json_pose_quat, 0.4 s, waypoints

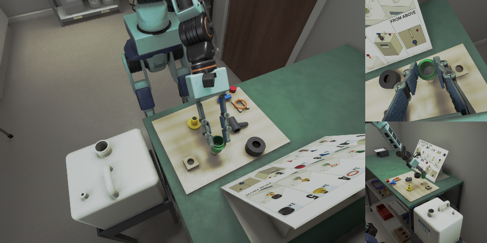R 619 -15 130, 64 -5 -76, -9 -100 -1, 35. Base. Camera 842 -202 597, -54 21 -81, 40 92 -3
{"arm": {"position": [0.619, -0.015, 0.130], "rotation": [0.012, 0.938, -0.044, 0.344], "gripper": 0.035}, "base": [0.000, 0.000, 0.000]}

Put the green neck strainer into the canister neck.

{"arm": {"position": [0.558, -0.150, 0.152], "rotation": [0.076, 0.913, -0.222, 0.333], "gripper": 0.000}}
